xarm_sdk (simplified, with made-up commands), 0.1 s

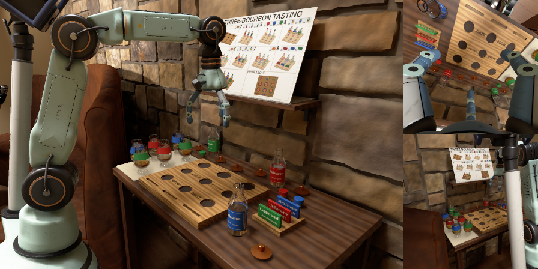R 399 -143 285, 3 -1 -100, 13 99 0, 120, tips 0 -68 147, 59 34 147, -59 34 147. Base. Camera -148 -772 486, 60 75 -29, 78 -63 -1
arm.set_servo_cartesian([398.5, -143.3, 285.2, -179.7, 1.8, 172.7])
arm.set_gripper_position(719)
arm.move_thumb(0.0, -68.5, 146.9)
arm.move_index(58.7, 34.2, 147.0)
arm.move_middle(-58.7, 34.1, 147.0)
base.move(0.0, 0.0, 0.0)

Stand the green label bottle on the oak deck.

arm.set_servo_cartesian([409.6, -109.5, 275.2, -180.2, 4.3, 164.1])
arm.set_gripper_position(625)
arm.move_thumb(0.0, -64.3, 146.9)
arm.move_index(49.7, 28.2, 147.0)
arm.move_middle(-49.7, 28.1, 147.0)
base.move(-0.1, 0.3, 0.0)
